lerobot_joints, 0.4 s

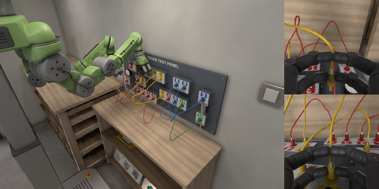R joints -16 38 51 22 110 142 47, 646 -100 306, 6 -22 -97, 4 97 -22, 0, tips 19 -8 131, 18 5 131, -18 11 130, -18 -12 130. L joints -18 -3 77 51 99 161 32, 536 91 296, 16 11 -98, -1 99 11, 0, tips 19 7 130, 18 -4 130, -18 -11 130, -18 12 130. Torso joints 773. Base. Camera -50 -914 805, 54 67 -51, 76 -65 -6
{"right_j1.pos": -15.6, "right_j2.pos": 37.7, "right_j3.pos": 50.7, "right_j4.pos": 22.2, "right_j5.pos": 110.1, "right_j6.pos": 142.3, "right_j7.pos": 47.0, "right_grip.pos": 0, "right_thumb_x.pos": 18.6, "right_thumb_y.pos": -8.3, "right_thumb_z.pos": 130.7, "right_index_x.pos": 18.4, "right_index_y.pos": 4.6, "right_index_z.pos": 131.0, "right_middle_x.pos": -18.4, "right_middle_y.pos": 10.6, "right_middle_z.pos": 129.5, "right_ring_x.pos": -18.4, "right_ring_y.pos": -12.1, "right_ring_z.pos": 130.2, "left_j1.pos": -17.8, "left_j2.pos": -2.8, "left_j3.pos": 76.8, "left_j4.pos": 50.6, "left_j5.pos": 99.2, "left_j6.pos": 160.5, "left_j7.pos": 31.6, "left_grip.pos": 0, "left_thumb_x.pos": 18.7, "left_thumb_y.pos": 6.8, "left_thumb_z.pos": 130.3, "left_index_x.pos": 18.4, "left_index_y.pos": -4.5, "left_index_z.pos": 130.0, "left_middle_x.pos": -18.4, "left_middle_y.pos": -11.3, "left_middle_z.pos": 129.8, "left_ring_x.pos": -18.4, "left_ring_y.pos": 11.7, "left_ring_z.pos": 130.0, "t1.pos": 773.4, "forward.pos": 0.0, "left.pos": 0.0, "turn_left.pos": 0.0}

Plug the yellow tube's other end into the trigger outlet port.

{"right_j1.pos": -15.4, "right_j2.pos": 36.5, "right_j3.pos": 51.2, "right_j4.pos": 23.5, "right_j5.pos": 111.1, "right_j6.pos": 140.5, "right_j7.pos": 45.4, "right_grip.pos": 0, "right_thumb_x.pos": 18.6, "right_thumb_y.pos": 15.7, "right_thumb_z.pos": 109.7, "right_index_x.pos": 18.4, "right_index_y.pos": -28.4, "right_index_z.pos": 96.0, "right_middle_x.pos": -18.4, "right_middle_y.pos": -21.9, "right_middle_z.pos": 100.4, "right_ring_x.pos": -18.4, "right_ring_y.pos": 21.4, "right_ring_z.pos": 100.2, "left_j1.pos": -17.8, "left_j2.pos": -2.6, "left_j3.pos": 76.6, "left_j4.pos": 50.6, "left_j5.pos": 99.3, "left_j6.pos": 160.5, "left_j7.pos": 31.6, "left_grip.pos": 0, "left_thumb_x.pos": 18.6, "left_thumb_y.pos": -2.2, "left_thumb_z.pos": 124.0, "left_index_x.pos": 18.4, "left_index_y.pos": 10.0, "left_index_z.pos": 120.5, "left_middle_x.pos": -18.4, "left_middle_y.pos": 3.0, "left_middle_z.pos": 121.6, "left_ring_x.pos": -18.4, "left_ring_y.pos": -2.8, "left_ring_z.pos": 121.7, "t1.pos": 773.4, "forward.pos": 0.0, "left.pos": 0.0, "turn_left.pos": 0.0}
